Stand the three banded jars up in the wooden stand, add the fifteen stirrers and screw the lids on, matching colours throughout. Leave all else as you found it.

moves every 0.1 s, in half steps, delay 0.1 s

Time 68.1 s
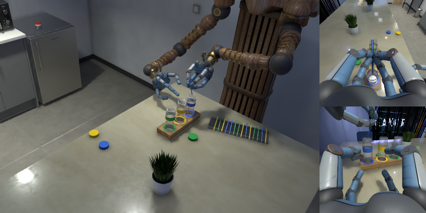C536 R538748639554500416440570461097t500442679i559500679m500558679r441499679e557747786 L560719605443541429426436523008t500514677i514499677m501486677r487501677e663664576

L515538514t500498499i498502499m499502499r502498499
L512524509t500501500i501500500m500499500r499500500
L507512506t500501500m500499500r499500500
Lt500502499i502501499m499498499r498500500
Lt500502499i502501499m499498499r497499500
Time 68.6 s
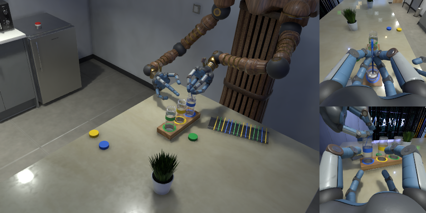C536 R538748639554500416440570461097t500442679i559500679m500558679r441499679e557747786 L562727608442541429427436523011t500515678i515498678m502485677r486502677e661668577

Lt500504500i504501500m499495500r495499500
Lt500504500i504501500
Lt500503501i503501501m500497501
Lt500503501i503501501m500498501r497500501
L504498499m499498501
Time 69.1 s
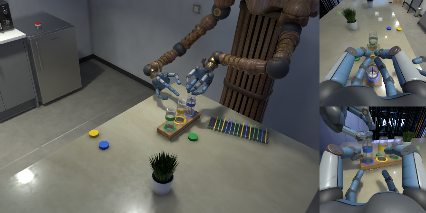C536 R538748639554500416440570461097t500442679i559500679m500558679r441499679e557747786 L562727608442541430426436523021t500521678i520500677m501480677r480501677e661668577

Lt500502501i502500501m499498501r497499501
Lr498499501
hold
Li501500501
Lt500502500i503500500m500497500r498500500
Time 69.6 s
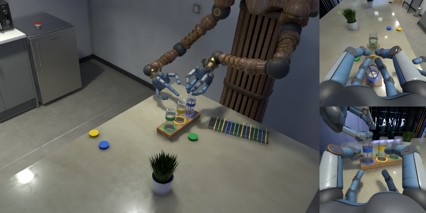C536 R538748639554500416440570461097t500442679i559500679m500558679r441499679e557747786 L562727608442541430426436523029t500524679i524500678m500476678r476500678e662668577

Li503500500
Li502500500
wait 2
L508492502502500501500
L515484504504500499500t500498500i498500500m500502500r502500500
L529482501510498494500t500496500i496500500m500504500r504500500
L545484495519496492500
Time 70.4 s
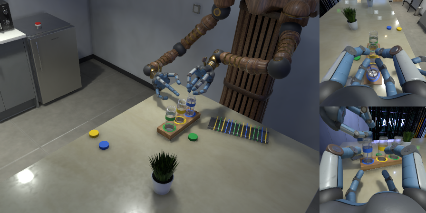C536 R538748639554500416440570461097t500442679i559500679m500558679r441499679e557747786 L565725608444545431425437520026t500523679i523500679m500477678r477500678e664666575

L559496487528494489500t500498499i497500499m500503499r503500499
L570512477536492483500t500495497i492500496m500507496r507500496e591514470
L573528474541492480500t500499500i499500500m500501500r501500500
L572542471542490480500t500497499i496500498m500504498r504500498
L567552472543488478500t500495498i493500497m500507497r507500497
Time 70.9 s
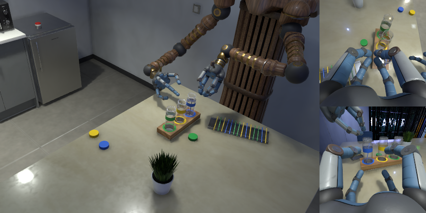C536 R538748639554500416440570461097t500442679i559500679m500558679r441499679e557747786 L583731603457573447416447494017t500518678i518500677m500482677r482500677e688670568

L562560475543488476500t500494497i490500495m500509495r509500495
L556564476542488476500i494500497m500506497r506500497
L549570478542486476500t500506504i508500505m500493505r492500505
L541576480540486475500t500507504i509500505m500492505
L536578483538486475500
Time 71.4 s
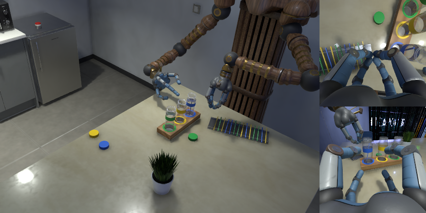C536 R538748639554500416440570461097t500442679i559500679m500558679r441499679e557747786 L599753597484597480409478466018t500519679i518500678m500481678r482500678e705680568

L526572486533488476500
L519562491528490479500
L514544495521492485500
L509526498511494490500
L506512500
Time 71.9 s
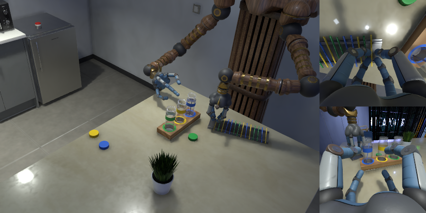C536 R538748639554500416440570461097t500442679i559500679m500558679r441499679e557747786 L603766595500600500410500456021t500521679i520500679m500480679r480500679e705688570

hold
L501498502500500500500
hold
hold
L501512496
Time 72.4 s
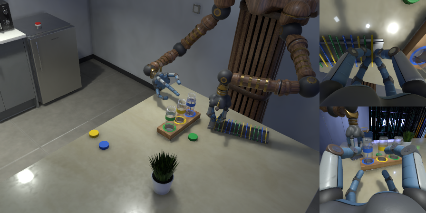C536 R538748639554500416440570461097t500442679i559500679m500558679r441499679e557747786 L603766595500600500410500456021t500521679i520500679m500480679r480500679e704688570

L502526494
L503530497
L500526500499500502500
L491514504
L483504508
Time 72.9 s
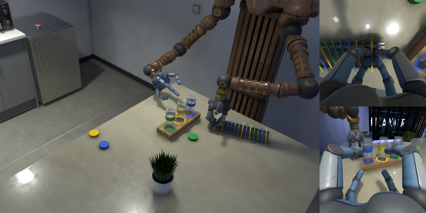C536 R538748639554500416440570461097t500442679i559500679m500558679r441499679e557747786 L602773595500600500410500456021t500521679i520500679m500480679r480500679e704692571

L492504506
L504508499t500496500i497500500m500502500r503500500
L509508498t500494500i495500500m500505500r505500500
L506506500
L504504501t500497498i496500498m500504498r504500498
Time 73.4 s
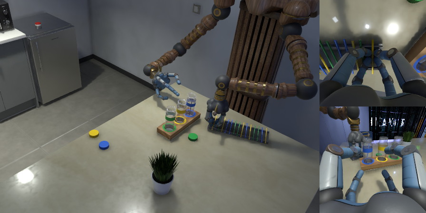C536 R538748639554500416440570461097t500442679i559500679m500558679r441499679e557747786 L601775595500600500410499456013t500516679i517500679m500483679r484500679e703693572

L502502501t500495497i492500496m500507496r508500496
Lt500493496i490500494m500509495r510500494
Li489501494m499509495r510499494
Lt500494496i489502494m498509495r509498495
Li489503494
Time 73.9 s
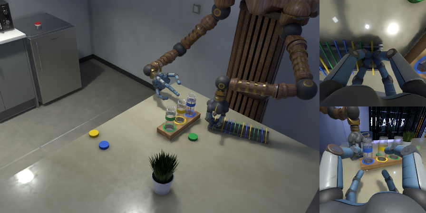C536 R538748639554500416440570461097t500442679i559500679m500558679r441499679e557747786 L601775595500600500410500456007t500513677i514498678m501486677r487502677e703693572

L504494501t500494496
L502484501i489504494r509497495
L500466500497502503500
L498442501489504510500
L493416502479506515500
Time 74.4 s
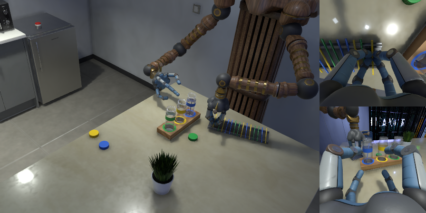C536 R538748639554500416440570461097t500442679i559500679m500558679r441499679e557747786 L601768595496600496410495457007t500513677i514498678m501486677r487501677e704690571

L485394502472510520500i489505494m497509495r508496495
L473384501467512522500
L461382500462514525500
L447386498460514527500
L433394497460514525500
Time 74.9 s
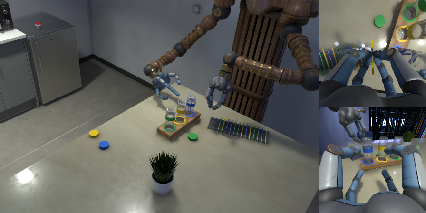C536 R538748639554500416440570461097t500442679i559500679m500558679r441499679e557747786 L589734593471589464411461477007t500513677i514499678m501486677r487501677e701673567

L421402494458512524500i489506494m496509495r508495496
L409412491457512524500
L401426490457510524500
L393440490455510523500
L395458489457510522500
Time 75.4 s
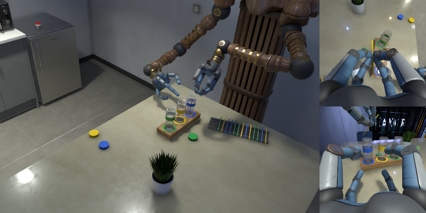C536 R538748639554500416440570461097t500442679i559500679m500558679r441499679e557747786 L564714590451563440419441503007t500514677i514499678m501486677r487501677e681660569

L407478490462508519500i489507493m496509495
L430494492469504515500
L454504494479504511500
L478506496488502507500
L495504497
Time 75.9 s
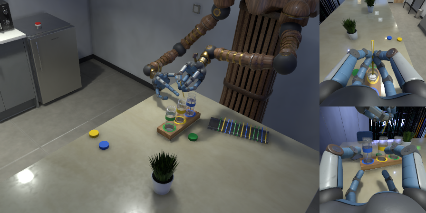C536 R538748639554500416440570461097t500442679i559500679m500558679r441499679e557747786 L546711588443541429427435521007t500514677i514499677m501486677r487501677e666660574

hold
hold
L504500501t501493497i489508494m495509495r509494495
L502502499
L498508493498502499500
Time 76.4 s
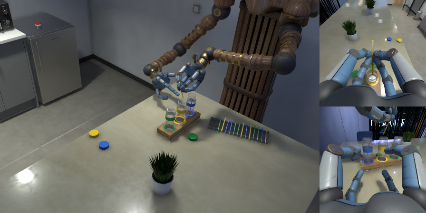C536 R538748639554500416440570461097t500442679i559500679m500558679r441499679e557747786 L545712587442541429427435522007t500514678i514500678m501486677r487501677e666660574

L496520493499502498500
L499536496
L505546503t501494497i489507494m494508496r508494496
L513552512
L517546515t500497498i495504497m497504498r504497498
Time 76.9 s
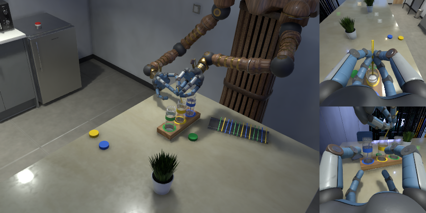C536 R538748639554500416440570461097t500442679i559500679m500558679r441499679e557747786 L545722588442541429427436523008t500514678i514500678m501486677r487501677e665666575

L515532512t500499500i501500500m501500500r500500499
L510518509t500501500m500499500r499500500
Lt500502500i501501500m500498500r498500500
Lt500502500i502501500r498499500
Lt500503500i503501500m499497500r497499500
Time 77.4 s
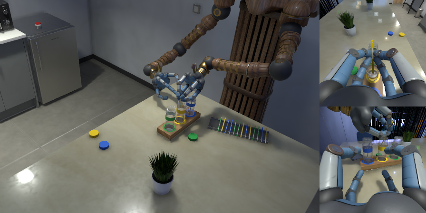C536 R538748639554500416440570461097t500442679i559500679m500558679r441499679e557747786 L547727589442541429427436523012t500516678i517499678m502484677r485502677e665669575

Lt500506500i506501500m499494501r494499501
Lt500506500m499494501r494499501
Lm499496501
hold
Lm499499500
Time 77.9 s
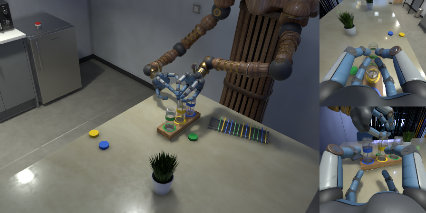C536 R538748639554500416440570461097t500442679i559500679m500558679r441499679e557747786 L547727589442541429427436523025t500523678i522500678m500478678r478500678e665669575

Lr499500500
hold
hold
hold
hold
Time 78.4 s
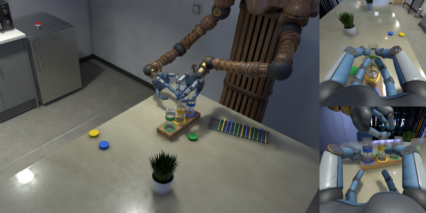C536 R538748639554500416440570461097t500442679i559500679m500558679r441499679e557747786 L547727589442541429427436523025t500523678i522500678m500478678r478500678e665669575

Lt500502500i502500500m500498500r498500500
hold
Li502500501
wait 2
L507488504502500499500
L515478506505500497500t500498500i497500499m500502500r502500500
L531466506509498496500t500499500m500501500r501500500
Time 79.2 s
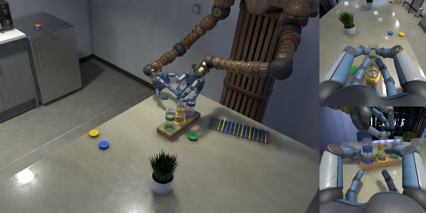C536 R538748639554500416440570461097t500442679i559500679m500558679r441499679e557747786 L549724590443544430426437521028t500524679i524500679m500477678r476500678e666667575

L553460504519496492500t500496498i493500496m500506497r506500497
L578464502528494487500t500497500i497500500m500503500r503500500
L599478495537492485500t500498499i497500499m500503499r503500499
L610504492542490482500t500496498i494500497m500506497r506500497
L615528489545488479500t500501501i502500501m500498501r499500501
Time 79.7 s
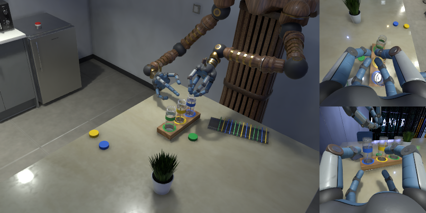C536 R538748639554500416440570461097t500442679i559500679m500558679r441499679e557747786 L573721590455570445417444497017t500519677i517500676m500483676r483500676e686663568

L610548490543486478500t500499500i498500500m500502500r502500500
L604562490543486476500t500496499i495500498m500505498r505500498
L593578492543484476500t500501501i502500501m500498501r498500501
L583588493542484476500t500499499i499500499m500501499r502500499
L568600493542484474500t500502502i505500503m500496503r495500503
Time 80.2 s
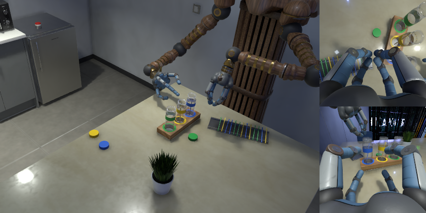C536 R538748639554500416440570461097t500442679i559500679m500558679r441499679e557747786 L597739589476592470411467470017t500519678i517500677m500482677r483500677e709673567

L553604493540484473500t500499500i499500500m500501500r501500500
L539600494534486474500t500496498i494500497m500506497r505500497
L526586496528488479500t500501501i502500501m500498501r498500501
L515562500521490485500
L508538500511494490500
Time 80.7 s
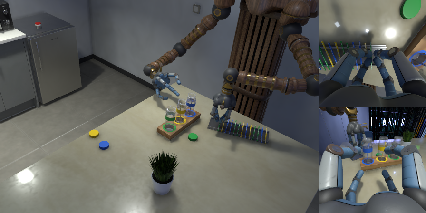C536 R538748639554500416440570461097t500442679i559500679m500558679r441499679e557747786 L607764588498600498412497453018t500519678i518500677m500482678r482500678e710686570

L506516502505498495500
L504504501
hold
L502498501
L503498505
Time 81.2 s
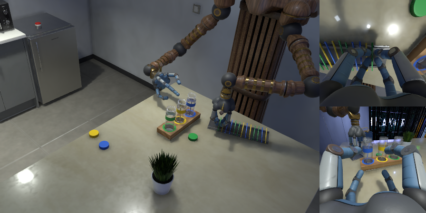C536 R538748639554500416440570461097t500442679i559500679m500558679r441499679e557747786 L607766588500600500412500452020t500520679i520500678m500480679r480500678e710688570

L508498523
L513496538498502501500
L511496530
L505498512
L501500502
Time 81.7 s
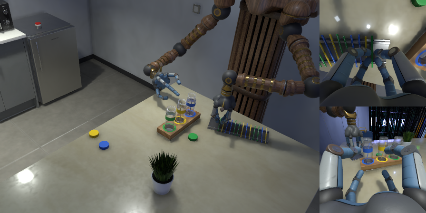C536 R538748639554500416440570461097t500442679i559500679m500558679r441499679e557747786 L609766594500600499412499453020t500520679i520500678m500480679r480500678e710688570

hold
hold
hold
L501512502
L503524503502500501500e495508503
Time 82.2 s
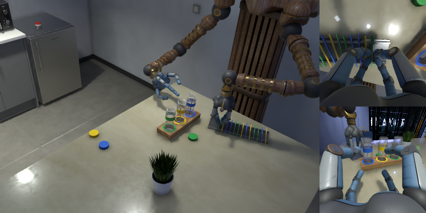C536 R538748639554500416440570461097t500442679i559500679m500558679r441499679e557747786 L609768594500600499412499453020t500520679i520500678m500480679r480500678e710689570

L504530501
L500526500
L490516506
L483504508
L493502504500500500500
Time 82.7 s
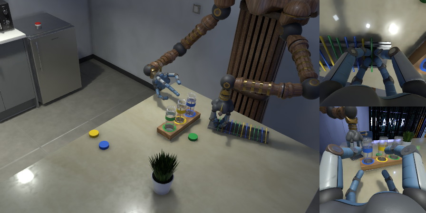C536 R538748639554500416440570461097t500442679i559500679m500558679r441499679e557747786 L606773595500600500412500453020t500520679i520500678m500480679r480500678e708691571

L504506501t500497500i498500501m500502501r502500501
L508508500t500495500i496500501m500504501r504500501
L506508500i495500500m500505500r505500500
Lt500497499i495500498m500505498r505500498
Lt500494497i491500495m501510495r509500495
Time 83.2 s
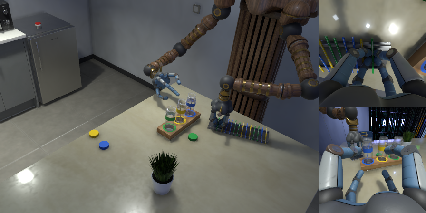C536 R538748639554500416440570461097t500442679i559500679m500558679r441499679e557747786 L607775595500600500412500453012t500515679i516500679m500483679r484501679e708692571

Lt500492495i489500493m501512493r511500493
Lt500494496i491501495m499509495r508499495
L502498501t500494497i492502496
L502490501t500493497i490503495m497508496r508497496
L502476501498500501500t500493496m497509495
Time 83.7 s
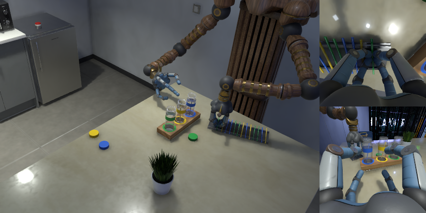C536 R538748639554500416440570461097t500442679i559500679m500558679r441499679e557747786 L607774594500600500412500453007t500513678i514498678m501487677r487502677e708692571

L498450501493502504500i490504494
L492426500487506509500i490504495m497508496
L480402497479510515500t500494497i491505495
L469386492472510520500
L454384488470512521500
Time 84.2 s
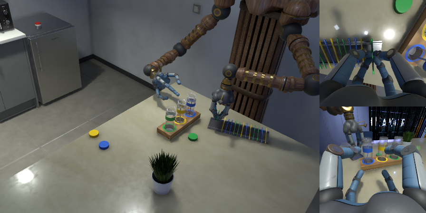C536 R538748639554500416440570461097t500442679i559500679m500558679r441499679e557747786 L602752593488598485410483460007t500514678i514499678m501486678r487501677e708681568

L438390484467514522500e466432489
L421400479465514522500i491505495r507496496
L412408475465512522500m496507496
L404418473463512521500i492506495
L396426471463512521500r506496497
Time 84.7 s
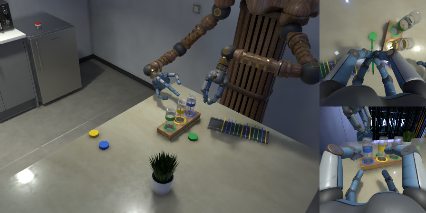C536 R538748639554500416440570461097t500442679i559500679m500558679r441499679e557747786 L579726585467584458412456481007t500514678i514499678m501486678r487501677e695664567

L391438467461510521500i492506496m496506497
L387448466461510521500
L383458465461510521500
L386470464460510518500
L395486466462508517500t501494497m495506497r506496497
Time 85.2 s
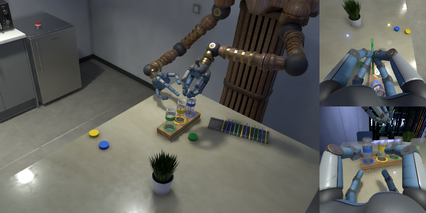C536 R538748639554500416440570461097t500442679i559500679m500558679r441499679e557747786 L547711575449559437421440507008t500514678i515499678m501486678r487501677e674658571

L410498472469506517500i493506496
L439508480476504512500m495505497r505496497
L466512487485504509500t501495497
L487508493493502504500t501495497i494505497r505496498
Lt501495497r504496498
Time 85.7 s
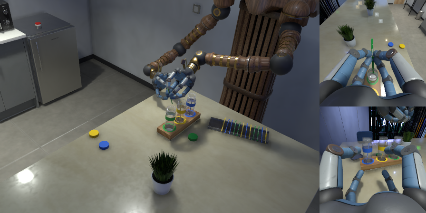C536 R538748639554500416440570461097t500442679i559500679m500558679r441499679e557747786 L530712570443541429427436521008t500514678i514499678m500486678r486501678e663661575

Lt501495497i494506496r505496497
hold
L502500501
L499506496498502499500t501493496i492506496m495507496r507496497
L498514493499504498500t501492495i490506495m495508495r508496496
L502528494499502498500t501492495m495509495r509496495
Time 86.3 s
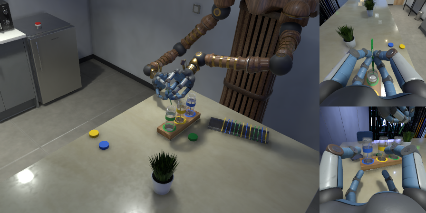C536 R538748639554500416440570461097t500442679i559500679m500558679r441499679e557747786 L529714569442541430426436523008t500513678i514499678m500486678r486501678e663662576

L504542499497502497500i490507494m495508495r508495495
L508550508
L513546514t501494497i492504496m496506497r506496497
L515536514t500498499i498502499m499502499r502499499
L512522509t500501500i501500500m500499500r499500500
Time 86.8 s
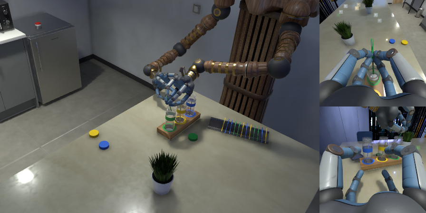C536 R538748639554500416440570461097t500442679i559500679m500558679r441499679e557747786 L531725571442541429426438525008t500513678i514499678m500486678r486501677e662669576

L507510504t500501500i501500500m500499500r499500500
Lt500502500i502501500m499498500r498500500
Lt500502500i502501500m499498500r497499500
Lt500505500i505501500m499495500r494499500
Lt500506500i506501500m499494500r494499500
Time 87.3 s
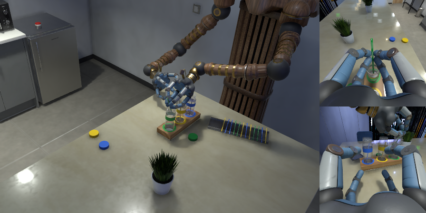C536 R538748639554500416440570461097t500442679i559500679m500558679r441499679e557747786 L531727571442541429426438525015t500517678i518499678m500483678r483501677e662670576

Lt500505501m500495501r495499501
Li503501501m500497501
hold
hold
Lr499500501
